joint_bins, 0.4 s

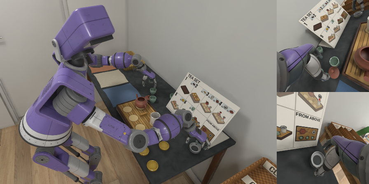R joints 72 17 -41 63 8 -73 59, 667 -203 816, 1 0 -100, 86 -52 0, 83, tips 15 -3 125, 23 95 125, 6 95 125, -10 40 66. L joints 49 57 -24 101 60 -62 2, 528 313 885, 0 0 -100, -94 35 0, 41, tips 15 -10 124, 15 -89 125, 6 -43 75, -10 -40 66. Torso joints 440. Base. Camera 185 -762 1636, 19 79 -59, 98 -21 3

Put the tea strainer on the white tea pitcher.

128 125 127 120 125 133 129 203 128 131 128 129 128 128 129 128 128 128 128 129 121 120 129 137 84 120 187 47 128 121 128 128 141 128 128 128 128 128 128 128 128 128 128 128
